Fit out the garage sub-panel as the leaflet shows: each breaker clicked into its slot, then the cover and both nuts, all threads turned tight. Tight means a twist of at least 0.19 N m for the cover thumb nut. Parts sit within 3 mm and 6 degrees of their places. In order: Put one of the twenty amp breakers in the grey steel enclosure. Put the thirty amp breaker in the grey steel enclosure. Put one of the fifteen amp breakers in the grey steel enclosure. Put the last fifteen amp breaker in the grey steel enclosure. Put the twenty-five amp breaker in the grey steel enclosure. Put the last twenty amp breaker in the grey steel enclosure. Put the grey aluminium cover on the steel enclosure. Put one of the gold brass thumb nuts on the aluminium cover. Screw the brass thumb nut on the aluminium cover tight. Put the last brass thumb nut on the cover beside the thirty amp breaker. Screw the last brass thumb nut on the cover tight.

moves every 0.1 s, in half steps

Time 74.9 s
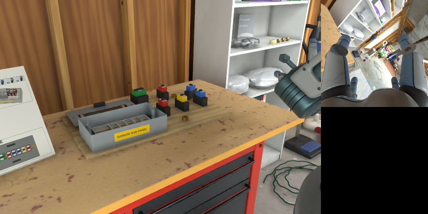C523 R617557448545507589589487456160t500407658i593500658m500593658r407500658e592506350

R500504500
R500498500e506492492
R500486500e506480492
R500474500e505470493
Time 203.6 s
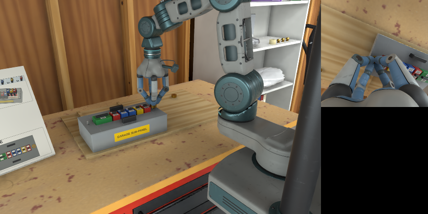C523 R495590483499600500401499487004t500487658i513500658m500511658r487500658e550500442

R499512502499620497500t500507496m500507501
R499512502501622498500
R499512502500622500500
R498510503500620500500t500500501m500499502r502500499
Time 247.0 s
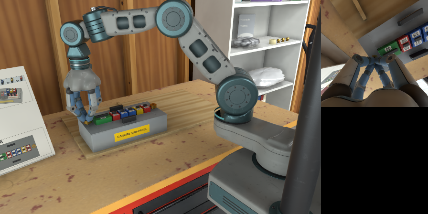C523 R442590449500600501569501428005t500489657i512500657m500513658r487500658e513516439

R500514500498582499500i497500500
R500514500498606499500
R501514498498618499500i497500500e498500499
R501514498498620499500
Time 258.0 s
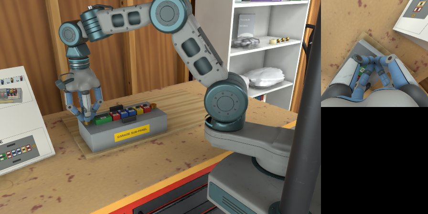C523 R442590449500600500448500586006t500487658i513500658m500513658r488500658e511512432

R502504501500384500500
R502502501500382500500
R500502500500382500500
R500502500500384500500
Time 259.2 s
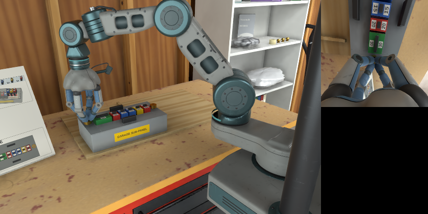C523 R442590449500600500500500400006t500487658i513500658m500513658r488500658e512515438

R500502500500382500500
R502502501500386500500
R500502500500406500500
R500504500500432500500
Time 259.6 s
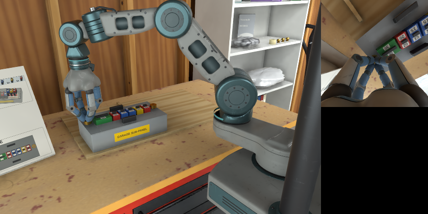C523 R442590449500600500569500427006t500487658i513500658m500513658r488500658e513516439

R500510500500464500500
R502516501500492500500
R500516500500524500500i499500499
R500516500500552500500t500502499i499500499e502502504
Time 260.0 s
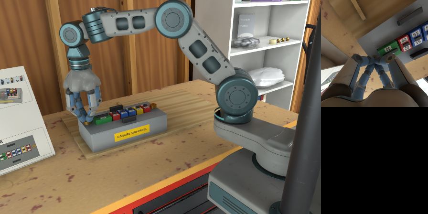C523 R442590450500600501567501426006t500488657i512500657m500513658r488500658e513516439

R501516498500582500500t500502500
R503516499498606499500t500503500i498500500
R503516499498618499500
R504516498498620499500t500502500
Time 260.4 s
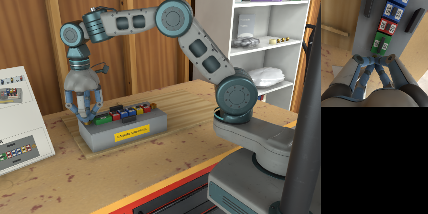C523 R442590450499600501498501400005t500489658i511500657m500513658r488500658e513515439

R504516498498620499500i499500500
R502516497497620498500t500501500
R502516497497620498500t500500499i501500500
R502516497498620499500
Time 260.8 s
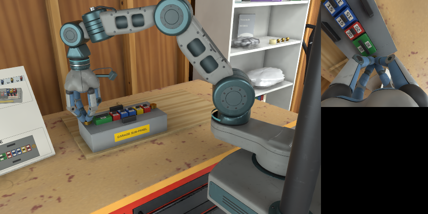C523 R442590450499600500423500437005t500489657i511500657m500513658r488500658e512514437

R502516497498620499500t500499500
R503516495498620499500t500499501i501500501
R501514494498620499500t500498501
R501516494498620499500t500497502
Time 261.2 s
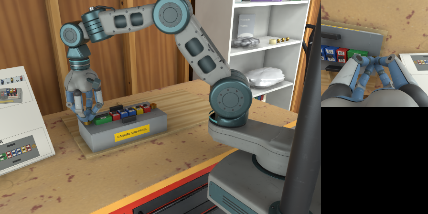C523 R442590450499600501402499519005t500489657i511500657m500513658r487500658e512513435

R501516494498620499500t500497503
R501516494498620499500t500496504
R501516494498618499500t500495504
R500516496498618499500t500492504
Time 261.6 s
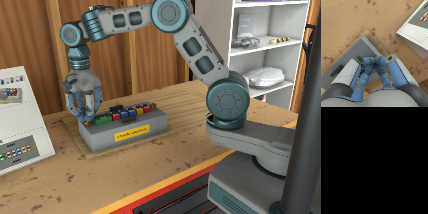C523 R442590450499600500451500587003t500491658i513500658m500513658r487500658e511512433

R500516496501620498500t500490504
R500516496501620498500t500488503
R500518496500620500500t500487503m500498499
R500516496500620500500t500486503m500497499
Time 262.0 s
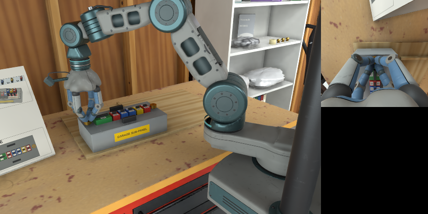C523 R442591450499600500535500594006t500488657i513500658m500513658r487500658e510511430

R500516496500620500500m500496498
R499514495498620499500t500496502i498500499m500495497
R500514496498620499500t500508499i497500499m500493497
R500514496498616499500t500511498i496500498m500492496r502500500
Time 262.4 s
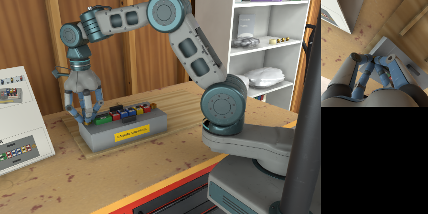C523 R442591450499600500590500544014t500480660i513500658m500513658r487500658e509511428

R500514496500596500500
R500514496501570498500
R500514496499538497500t500505497i498500499m500498499
R500514496498514499500t500507496i496500499m500496499r502500499
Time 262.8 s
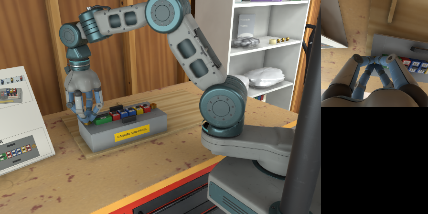C523 R442591450500600500600500493006t500488658i513500658m500513658r488500658e508511426

Rt500508495i495500498m500495499
Rt500507496i493500497m500494498r502500498
R500512496t500508496i492500497m500493498r502500499
R500506496i490500496m500492497r501500499
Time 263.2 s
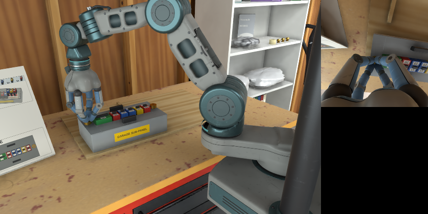C523 R442591450500600501600500492006t500488657i513500658m500513658r488500658e508511426

R500500496498498499500
R500500496498476499500
R500500496500450500500t500501500i498500498m500499498r501500500
R500500496500420500500t500502500i497500497m500498497
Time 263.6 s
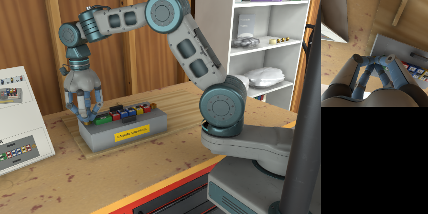C523 R442590450500600500598499517006t500488658i514500659m500513658r488500657e509511426

R500500496500396500500i496500496
R499502497499384502500i493500495
R502502501499382502500t500501500i497500499m500499501
R502502501498382499500i499500501
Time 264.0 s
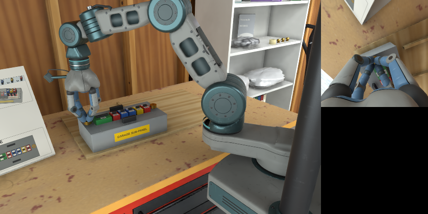C523 R442590449500600500552500585005t500488658i512500657m500512657r488500658e510511428

R500502500498382499500
R500504500500382500500t500500499i499500500
R502504501500382500500m500499499
R502502501500382500500
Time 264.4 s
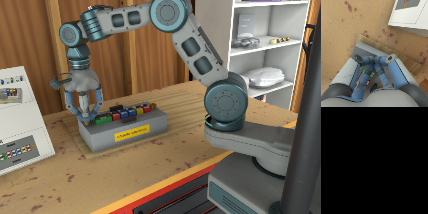C523 R442590449500600500468500595006t500487658i512500658m500512658r488500658e511511431

R499502502500382500500
R500502500500382500500
R501502498498382499500
R500502500498382499500
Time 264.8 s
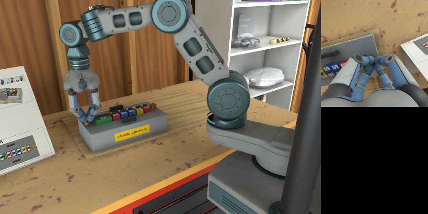C523 R442590449500600500411500546006t500487658i512500658m500513658r488500658e511512434

R501504503500382500500
R500504500500382500500
R501502498500382500500
R500502500500382500500
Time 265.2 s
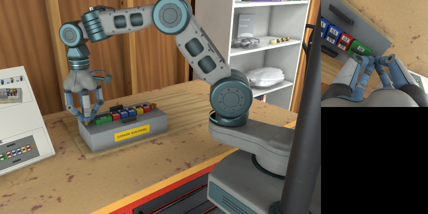C523 R442590449500600500412500452006t500487658i512500658m500513658r488500658e512513436

R500502500500382500500
R500502500500382500500
R500504500500382500500e505510510
R502502501500382500500
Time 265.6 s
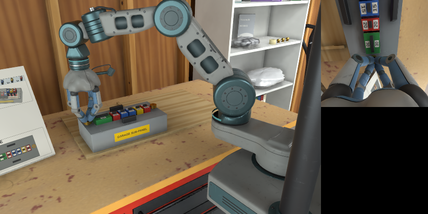C523 R442590449500600500481500402006t500487658i512500658m500513658r488500658e512515438

R502502501500382500500t500501500
R500502500500382500500
R501504498500386500500
R500502500500406500500
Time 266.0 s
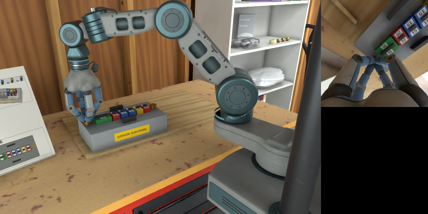C523 R442590449500600500560500420006t500488658i512500658m500513658r488500658e513516439

R500504500500432500500
R500510500500464500500
R500516500500492500500t500501499
R501518498500522500500t500501499
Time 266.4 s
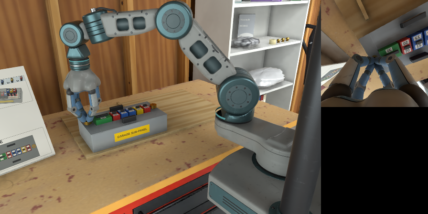C523 R442590450500600501577501436005t500488658i512500657m500513658r488500658e513517439

R501516498498550499500
R501516498498582499500t500502500
R501516498498608499500i499500501
R501516498498618499500
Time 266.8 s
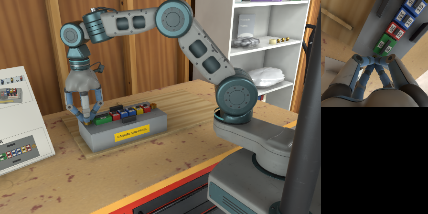C523 R442590450499600500522501402005t500488658i512500657m500513658r488500658e513516439

R502516497498620499500t500502500i498500501
R502518497499620497500
R502518497499620497500
R501518498498620499500
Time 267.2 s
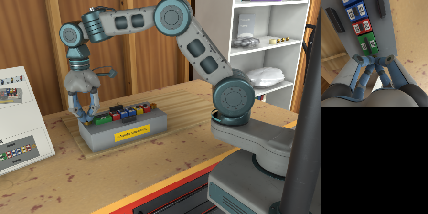C523 R442590450500600501440500420005t500489658i510500658m500513658r488500658e512515437

R501518498498620499500
R502520497498620499500t500499500i502500500
R502520497498620499500t500499499e499498497
R502522497498620499500e499498497
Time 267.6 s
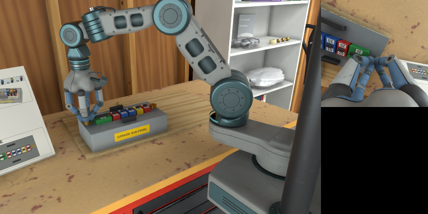C523 R442591450499600500400499495005t500489657i510500657m500513658r487500658e512514436

R503522495498620499500t500498500e497496493
R503522495498620499500t500499501i503500502e496494491
R501524494499620497500i504500503e495498490
R501526494499620497500t500500501i506500503r504500498
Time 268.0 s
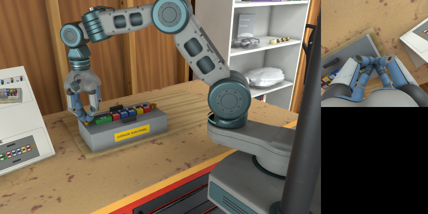C523 R442591450499600500432499573005t500489656i510500657m500513658r487500658e511513434

R501526494498620499500t500499502i507500505r505500498
R500528493498620499500t500499501i508500504r504500498
R499528495499620497500t500498502i508500505r502500499
R499528495499618497500t500497503i510500505
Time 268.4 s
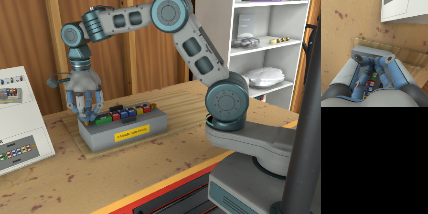C523 R442591450499600500512500599004t500490657i510500657m500513658r487500658e511512432

R499528495499620497500t500495503i511500505r501500499
R499528497499620497500t500494503i511500505
R499528497499620497500t500492503i512500505
R501528498499620497500t500496501m500495498
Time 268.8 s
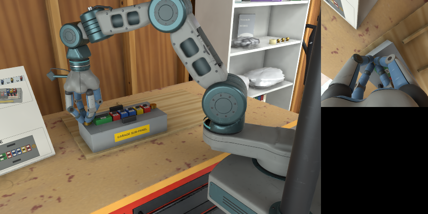C523 R442591450498600501583501556012t500484660i510500657m500515658r488500657e510511429

R504528498498618496500
R504528498498598496500t500505498i502500501m500496499r501500500
R505528496498572496500i503500502m500493498r502500500
R503528495497540498500m500490497r504500499
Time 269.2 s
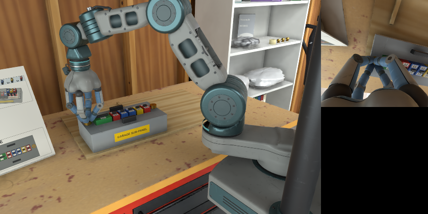C523 R442591450499600501600501497008t500486659i510500656m500513658r487500658e509511427

Rt500504498i506500504m500490497r505500499
Rt500505497i508500505m500489496r506500499
Rt500506497i509500505m500488495r507500498
R499526497
R499522497
R499516497
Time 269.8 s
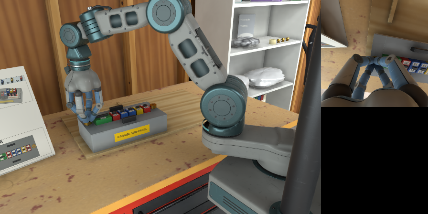C523 R442591450500600500600501494006t500487658i510500657m500512659r488500659e509511427

R499506497
R499496497500498500500t500501499i502500500m500499498r500500498
R501494498500478500500t500501500i502500500m500500498
R500496500500454500500m500499498r499500499
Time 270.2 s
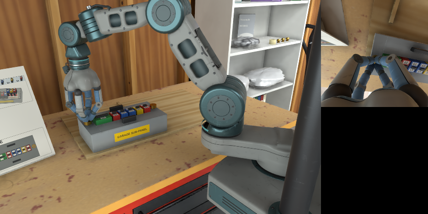C523 R442590449500600500600500501005t500488658i513500658m500512658r488500658e509511426

R499500502500424500500i499500499m500499499
R500502500500400500500m500499500r501500500
R502502501498390499500i498500500
R502502501498390499500
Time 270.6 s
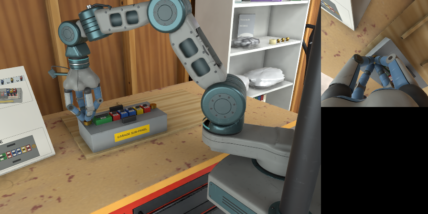C523 R442589449500600500578499563006t500488658i513500658m500513658r487500658e510511428

R500504500500410500500
R501506498500434500500
R500512500500464500500i499500499
R500522500
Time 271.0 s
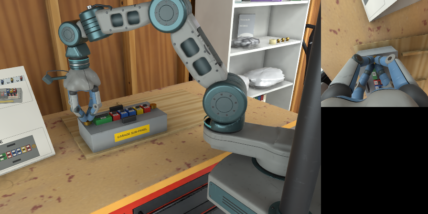C523 R442590449500600501537499593006t500488658i513500658m500513658r487500658e510511430

R500530500
R501536498498504499500
R499540497498524499500t500501499
R498542496498548499500m500502503
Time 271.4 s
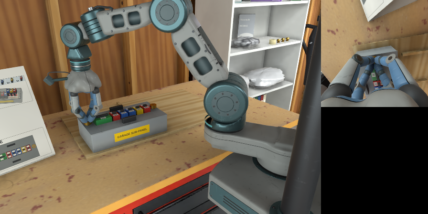C523 R442591450499600501543500590003t500488658i513500658m500510656r488500658e510511430

R499542495497578498500t500502499i498500499m500500502r502500499
R499542495497602498500i497500499m500500502r503500499
R498542496498614496500t500504499i496500499
R499542497499614497500t500504499i495500499r504500500
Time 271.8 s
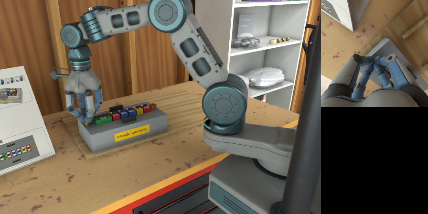C523 R442591450499600501589501545001t500488657i512500658m500508655r488500657e509511428

R500542496499594497500
R500542496497568498500t500499500i499500500m500504503r501500500
R501542498498538496500i498500499m500507504
R502544497498516496500i497500498m500510505r502500499
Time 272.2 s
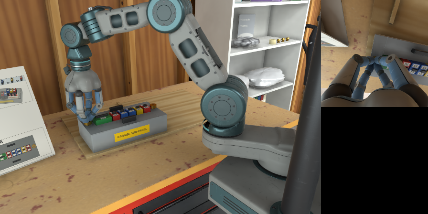C523 R442591450499600501600501496001t500488658i513500658m500508656r487500658e509511426

Ri496500498m500512506r503500499
R500542496t500501500i495500498m500514506r504500499
R500540496t500502500i493500498m500515507r505500499
R500528496
